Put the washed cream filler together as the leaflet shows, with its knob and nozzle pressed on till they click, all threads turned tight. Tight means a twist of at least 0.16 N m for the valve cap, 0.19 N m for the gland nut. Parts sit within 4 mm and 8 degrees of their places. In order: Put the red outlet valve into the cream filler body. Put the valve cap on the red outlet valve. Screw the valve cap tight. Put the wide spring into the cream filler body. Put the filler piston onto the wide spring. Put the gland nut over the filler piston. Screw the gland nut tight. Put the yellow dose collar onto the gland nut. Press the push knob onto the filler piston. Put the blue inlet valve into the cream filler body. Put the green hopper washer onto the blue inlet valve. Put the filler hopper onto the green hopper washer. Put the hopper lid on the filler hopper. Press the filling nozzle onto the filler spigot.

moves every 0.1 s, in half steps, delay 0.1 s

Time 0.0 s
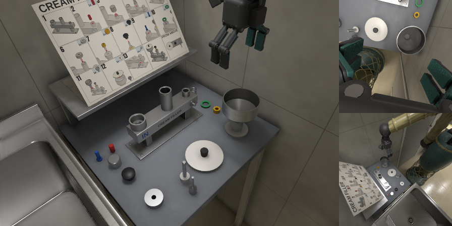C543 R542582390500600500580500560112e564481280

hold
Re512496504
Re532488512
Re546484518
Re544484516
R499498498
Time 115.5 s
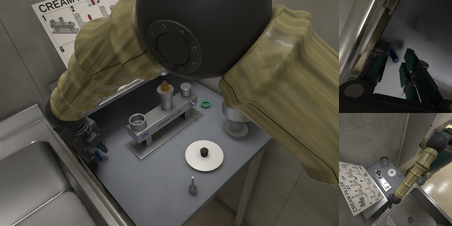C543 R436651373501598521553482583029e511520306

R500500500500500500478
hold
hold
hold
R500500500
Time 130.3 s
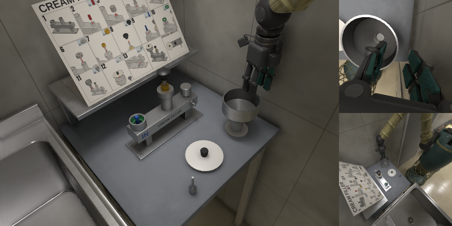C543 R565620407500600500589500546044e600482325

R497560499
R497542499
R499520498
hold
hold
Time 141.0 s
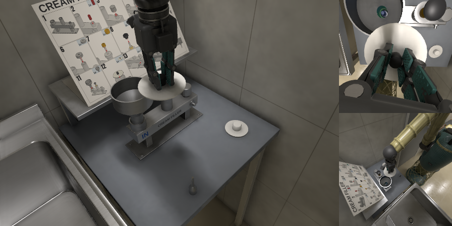C543 R491586378500600500589500546022e564478295

R408512533
R425522533
R447524529
R474514517
R494504506
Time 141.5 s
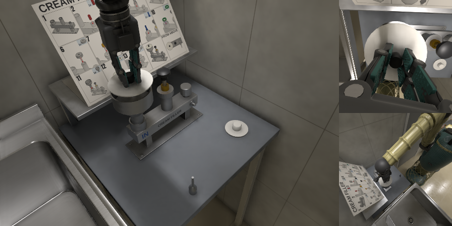C543 R471590386500600499589500546022e549487305

hold
hold
R499506498
R497512499
R499514498
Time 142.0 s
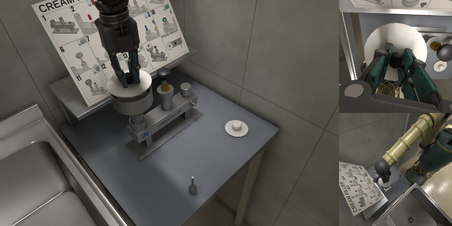C543 R471591386500600500589500546022e548488306

R499514498
R500516500
R500516500
hold
R499502498
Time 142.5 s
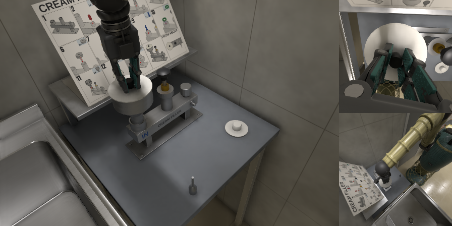C543 R471595386500600500589500546022e547489306

hold
hold
R500500500500500500518
hold
hold
hold
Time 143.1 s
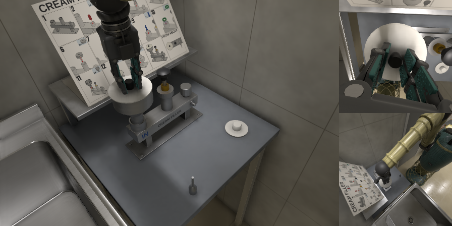C543 R471595386500600500589500546030e547489307

R501496497
R504472494500504500500
R511450488500508500500
R526450472500518500500
R542468456500528500503
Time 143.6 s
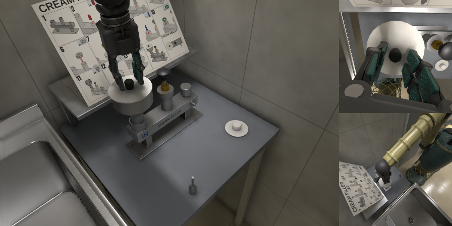C543 R472590385500600500590500544040e549487304

R550492444499534498500
R551512440499536498500
R550528444499536498500
R551536446499536498500
R547542447500536500500
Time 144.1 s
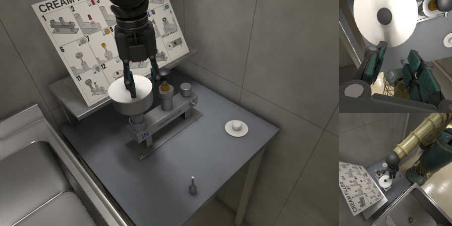C543 R485589371500600500599500515043e553481287

R545546448500534500503
R543550453499534498500e497496461
R542554456499536498500e509494482
R540558456500536500500e507496485
R540560458500536500500e502498487
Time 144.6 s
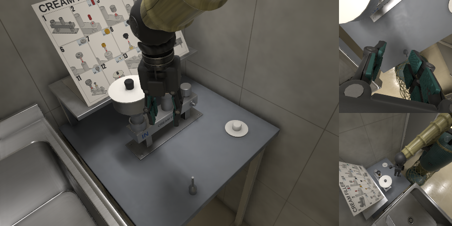C543 R497602358500600500598500481046e554479275

R537560460500536500500e500500494
R533562461500536500503e505498509
R532566465498534501503e493504509
R531570468498534501503e479510505
R524574471499536498500e480512522
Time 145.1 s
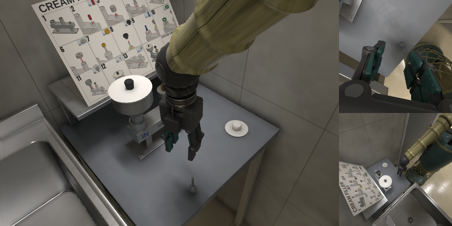C543 R507619348499600500587501450049e554478275

R519572474499536498500e480514533
R514562486500530500500
R509550490500522500500
R502528493500512500500
R501508497
